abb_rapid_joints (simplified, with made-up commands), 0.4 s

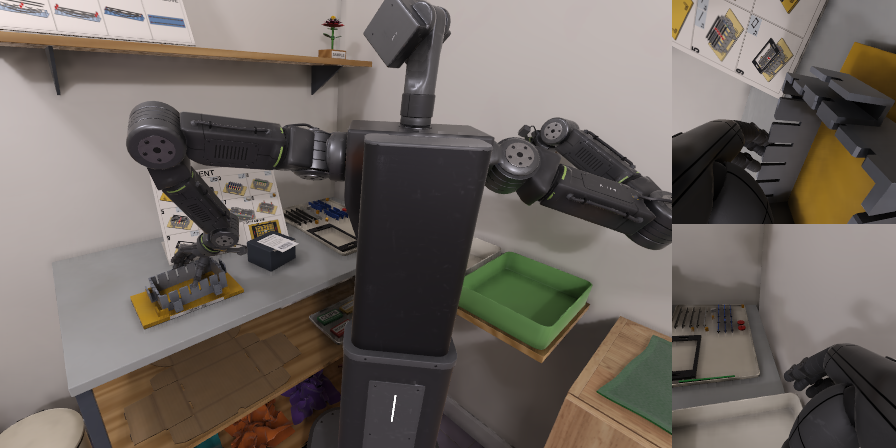R joints -41 67 65 141 105 -72 35, 323 -268 326, -11 51 -85, 98 18 -2, 81, tips 13 -10 103, 18 89 104, 3 90 105, -11 90 102, -24 88 86. L joints 64 126 -133 133 -8 -61 99, 80 553 62, -33 35 -88, -70 -72 -2, 81, tips 4 18 98, 16 -101 97, 4 -100 99, -10 -91 101, -23 -92 83. Torso joints 757. Base. Camera -677 96 578, 91 7 -40, 9 -99 4
T_ROB_R: MoveAbsJ [-40.6,66.9,64.9,140.7,105.1,-71.7,34.7], v10, fine, tool0;
T_ROB_R: g_MoveTo 80.6;
T_ROB_R: Set_thumb [12.6,-10.3,103.3];
T_ROB_R: Set_index [17.7,89.0,104.3];
T_ROB_R: Set_middle [3.3,89.5,105.3];
T_ROB_R: Set_ring [-10.5,89.9,102.2];
T_ROB_R: Set_little [-23.6,87.9,85.7];
T_ROB_L: MoveAbsJ [63.9,125.8,-133.0,132.6,-8.4,-61.5,98.7], v10, fine, tool0;
T_ROB_L: g_MoveTo 80.6;
T_ROB_L: Set_thumb [3.9,18.2,98.0];
T_ROB_L: Set_index [15.7,-100.7,97.1];
T_ROB_L: Set_middle [4.3,-100.4,99.3];
T_ROB_L: Set_ring [-10.1,-91.3,100.6];
T_ROB_L: Set_little [-23.5,-91.5,83.3];
Set_torso [756.9];
Set_base [0.0,0.0,0.0];

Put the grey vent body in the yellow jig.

T_ROB_R: MoveAbsJ [-40.6,67.0,64.9,140.8,105.1,-71.7,34.8], v10, fine, tool0;
T_ROB_R: Set_thumb [12.5,-10.3,103.3];
T_ROB_R: Set_index [17.8,89.0,104.3];
T_ROB_R: Set_ring [-10.6,89.9,102.2];
T_ROB_L: MoveAbsJ [63.6,126.4,-133.0,131.8,-8.8,-60.2,98.9], v20, fine, tool0;
T_ROB_L: Set_thumb [5.9,-2.8,104.0];
T_ROB_L: Set_index [17.1,-87.7,103.1];
T_ROB_L: Set_middle [4.6,-93.4,101.3];
T_ROB_L: Set_ring [-10.1,-91.3,101.6];
T_ROB_L: Set_little [-23.5,-91.7,83.3];
